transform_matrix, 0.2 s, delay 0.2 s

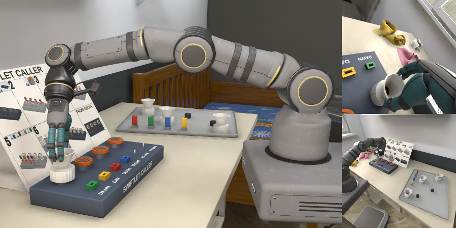R 598 86 111, 0 0 -100, -8 100 0, 51, tips 12 8 104, 20 72 106, 5 72 105. Base. Camera 314 853 395, 5 -97 -24, -100 -6 1
matrix: -0.996 -0.085 -0.003 0.598 -0.085 0.996 -0.001 0.086 0.003 0.000 -1.000 0.111; gripper: 0.051; thumb: 0.012 0.008 0.104; index: 0.020 0.072 0.106; middle: 0.005 0.072 0.105
base: 0.000 0.000 0.000

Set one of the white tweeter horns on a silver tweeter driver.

matrix: -0.921 0.390 -0.004 0.598 0.390 0.921 0.001 0.086 0.004 -0.001 -1.000 0.111; gripper: 0.037; thumb: 0.013 0.016 0.104; index: 0.020 0.070 0.106; middle: 0.005 0.067 0.105
base: 0.000 0.000 0.001
